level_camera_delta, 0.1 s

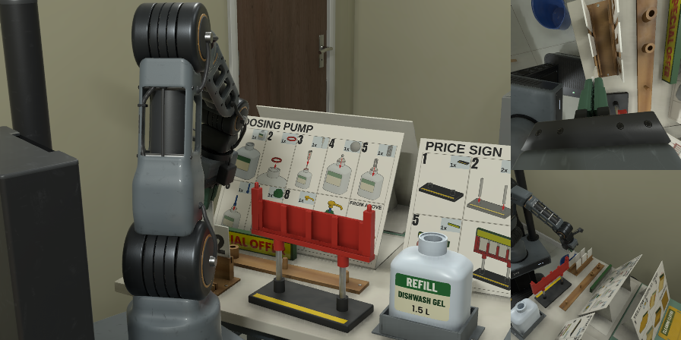R -112 471 1384, -26 95 16, 53 0 85, 2. Camera 663, -1 29 96, 100 2 0

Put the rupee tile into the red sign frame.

R519454495500502500498
